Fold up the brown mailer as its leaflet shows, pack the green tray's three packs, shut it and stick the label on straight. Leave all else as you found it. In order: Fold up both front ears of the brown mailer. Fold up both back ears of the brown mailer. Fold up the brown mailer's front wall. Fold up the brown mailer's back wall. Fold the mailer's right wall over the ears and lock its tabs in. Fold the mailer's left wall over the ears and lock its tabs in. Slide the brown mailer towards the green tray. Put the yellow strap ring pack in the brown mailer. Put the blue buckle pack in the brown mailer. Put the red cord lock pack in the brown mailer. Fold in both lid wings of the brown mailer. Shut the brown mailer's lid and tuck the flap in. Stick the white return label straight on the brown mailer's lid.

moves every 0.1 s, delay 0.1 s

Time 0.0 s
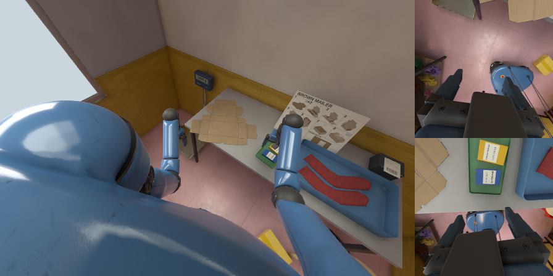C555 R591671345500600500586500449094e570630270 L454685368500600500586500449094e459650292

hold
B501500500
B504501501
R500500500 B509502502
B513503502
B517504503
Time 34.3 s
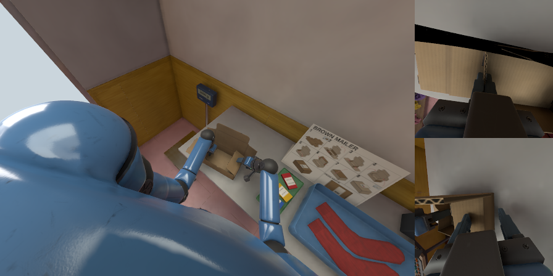C555 R553696336477586546583542463064e555652231 L503710360505600508585500447007e467652283

R492516503501506483500
R494514499503505484489
R498515497506504486500
R502517497508503488491
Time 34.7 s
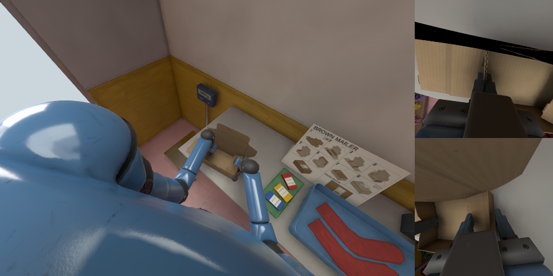C555 R549701337503587549588521457049e552652229 L504710360505600508585500447007e468652283

R504517498508502490500
R505515498506502490500
R504511499502504491500
R503507500498505493486
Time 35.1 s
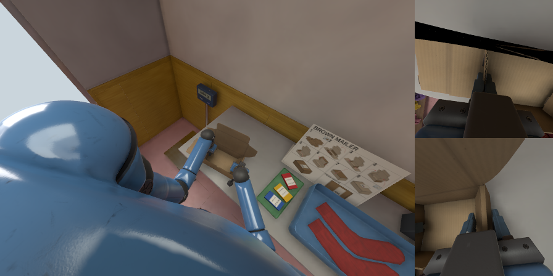C555 R550707336519579558588512455040e551653224 L504710360505600508585500447007e467652283

R504503500496506494500 L499503499
R506501498495506494485 L499500499
R508500497496503495500 L499499500
R508499496497501496491 L500499500
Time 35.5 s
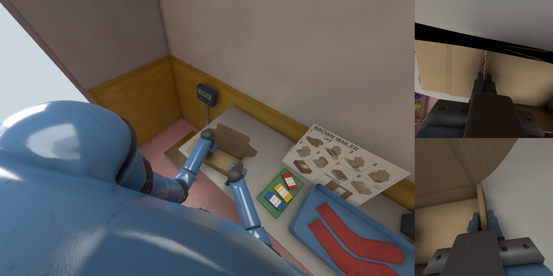C555 R552709335531579553585501448018e550653226 L503710359505600508585500447007e467652282

R506499496499501497493
R503500498499501498493
R501500500499500499493
hold
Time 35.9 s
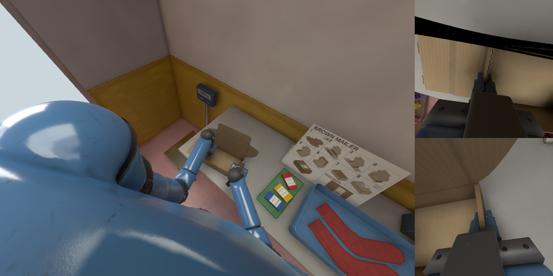C555 R554709334534579551585497447013e550653226 L503710360505600507585500447007e467652283

R500501500500501499500
hold
hold
hold
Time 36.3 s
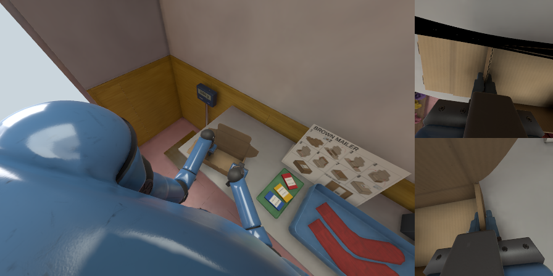C555 R554709334534579551585498447013e550653226 L503710360505600508585500447007e467652282

hold
L500499499
hold
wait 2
R501503499499501498500
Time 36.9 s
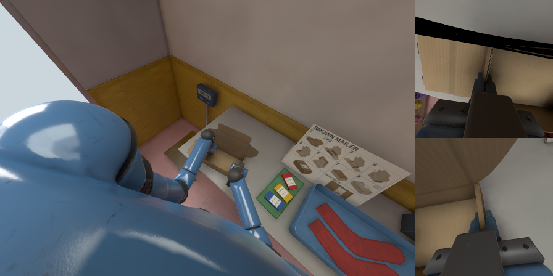C555 R554709334534579552585498448013e550653226 L503710359505600508585500447007e467652282

R501505499498501497500
R502508499
R502513499
R502516499 L500499500
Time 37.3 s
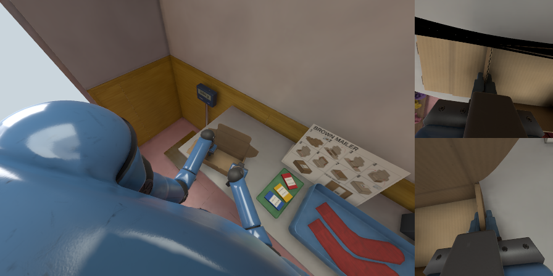C555 R554709335534579551585497448014e550653227 L503710360504600507585500447007e468652283

R502519499
R502519499
R502518499
hold
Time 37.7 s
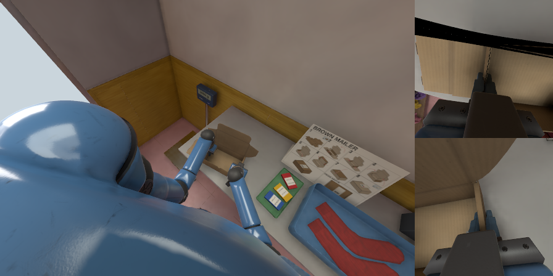C555 R553710335533579551585498448014e550653228 L503710360504600508585500447007e468652283

hold
R503517499
L500499502500500500519
R502514501501501499500
R501510502502500501500
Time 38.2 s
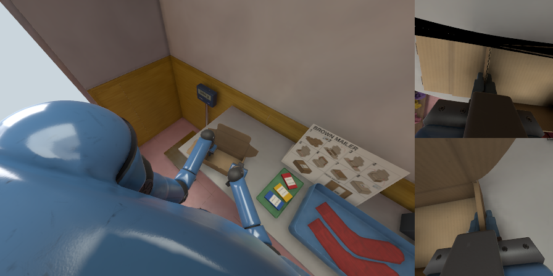C555 R553710335533579551585498448014e550653228 L503710360504600508585500447007e468652283

R501506502
R501502502 L500498501
R501501502502499500500 L500489501
R501501502 L499476501499500499474
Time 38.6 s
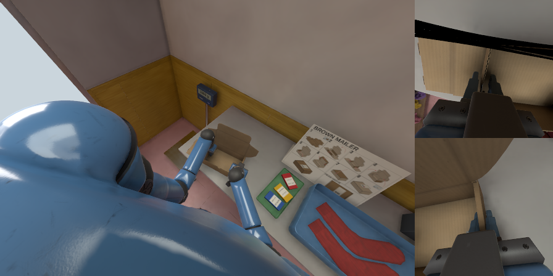C555 R553710334532580551585499448014e550653227 L503709359504600508585500447026e467652282

L496462502
L491455504499500497500
R501501501502500500500 L475466515498501493500
R501502501503500502500 L460482526496502488500
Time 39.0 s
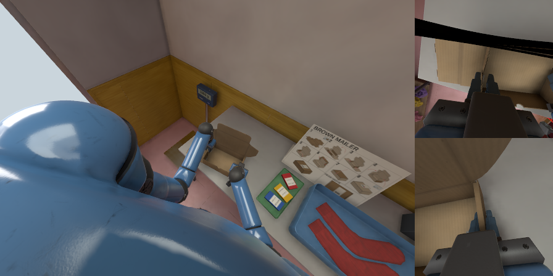C555 R553710335531580552586501448014e550653227 L501694360507600507585498447009e467652284

R501502500504500504500 L453495532495502485500
R501502500505500506500 L454502535496502485500
R502502500506500507500 L457509537496502485500
R502501500506500507500 L462514536496501484500
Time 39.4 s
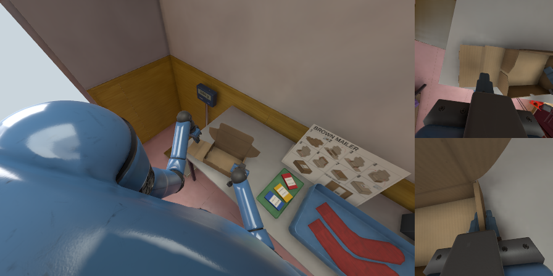C555 R554710334526580555585508448014e551653224 L482690373528596500580477445000e462650295

R502501500506500506500 L476524524495501486500
R501501500505500504500 L492532510495502488500
L503530501496502492500
L508522496497501495500
